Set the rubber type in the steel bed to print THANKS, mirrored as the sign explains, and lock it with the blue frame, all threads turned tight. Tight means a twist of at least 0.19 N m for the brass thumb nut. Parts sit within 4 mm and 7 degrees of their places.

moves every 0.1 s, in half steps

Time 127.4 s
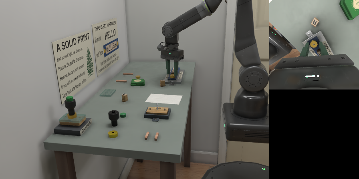C520 R543600578500600500426500567035e606486539

R480454513504492506500
R457464526506486507500
R432480540506478507500
R412494553506470507500
R397500562505464504500
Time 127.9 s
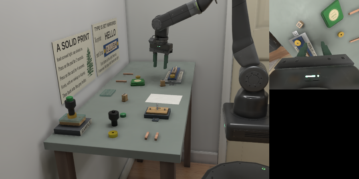C520 R525592589493600504414492550048e600488542

R392504564503464499500
R397512562500466496500
R410522557499468493500
R434532540499476493500
R458536524496486494500
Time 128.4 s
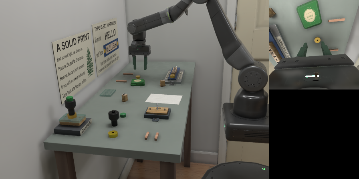C520 R501599603499600501403498524048e574501554

R481524510497494497500
R495512502
R501502498500500500500
R503500499
hold
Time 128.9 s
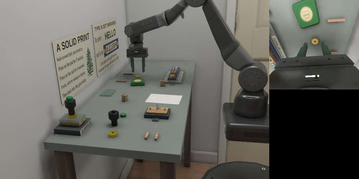C520 R500601604500600500403500523048e569504557

hold
hold
R500502500
R498508499
R498518499
R498528499
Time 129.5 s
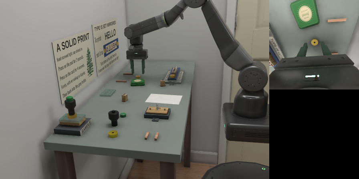C520 R499604604500600500403500523048e568505557

R498532499
R500530500
R500520500
R501510498
hold
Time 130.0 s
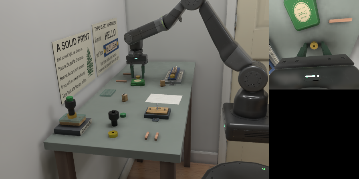C520 R499611604500600500403500523048e565507558

R503498499
R503498499500500500473
hold
hold
hold
hold
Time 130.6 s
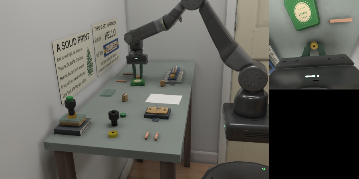C520 R499611604500600500403500523025e565507558

hold
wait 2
R500492500
R502484501502500501500
R506464500503498503500
R514444502503496503500
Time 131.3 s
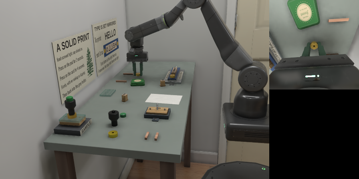C520 R499607605499600501402499522025e567505557

R535434510506490507500
R557436519508484507500
R584450527510476508500
R602470535509468506500
R616486538507466503500
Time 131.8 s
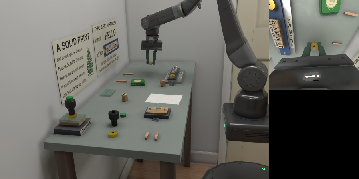C520 R517593611492599507400491503025e586494554

R618496539505466498500
R618500539500466494500
R612502537497466490500
R598508531496470490500
R576516524494476489500
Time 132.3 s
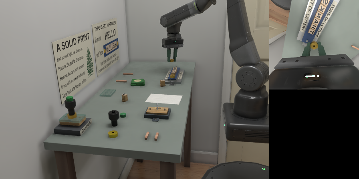C520 R550594622495600503405496469025e600490555

R550524516494486489500
R525528508495492491500
R510522502
R503510499
hold
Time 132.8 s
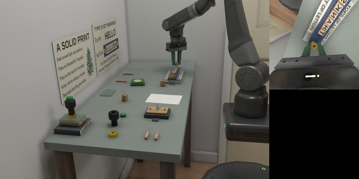C520 R555599624500600500407500464025e599491559

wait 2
R501500498
R498502499
R498504499
R501506498
R501506498
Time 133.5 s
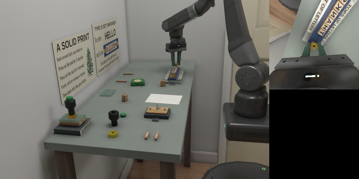C520 R555600624500600500407500464025e598492559

R501506498
R501508498
R501510498
R500506500
R500502500
